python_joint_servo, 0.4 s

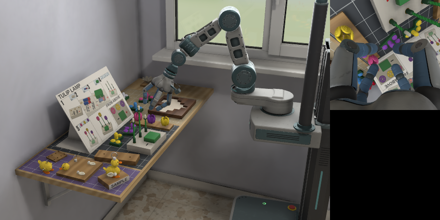R joints -1 -8 9 127 -9 15 2, 640 115 143, 45 22 -87, 86 14 49, 50, tips 0 -34 158, 35 0 157, 0 34 158, -34 0 158. Torso joints 584. Base. Camera 56 1842 967, 26 -87 -42, -96 -28 -2
arm.servo_j([-0.013, -0.137, 0.156, 2.213, -0.152, 0.264, 0.027])
arm.gripper.move(0.050)
arm.move_thumb(0.000, -0.034, 0.158)
arm.move_index(0.035, 0.000, 0.157)
arm.move_middle(0.000, 0.034, 0.158)
arm.move_ring(-0.034, 0.000, 0.158)
torso.move(0.584)
base.move(0.000, 0.000, 0.000)

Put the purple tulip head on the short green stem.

arm.servo_j([0.028, 0.029, 0.282, 2.094, -0.373, 0.370, 0.639])
